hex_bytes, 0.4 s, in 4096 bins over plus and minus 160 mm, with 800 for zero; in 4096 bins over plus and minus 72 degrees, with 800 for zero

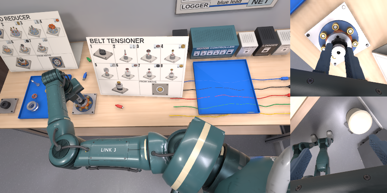R 729 534 21, 0 100 0, 85 0 -53, 110. L -391 720 303, 0 100 0, 76 0 65, 25. Base. Camera 790, -9 92 39, 100 10 0

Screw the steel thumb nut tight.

8008008008008008000008008008007FF7FD809A39800800800
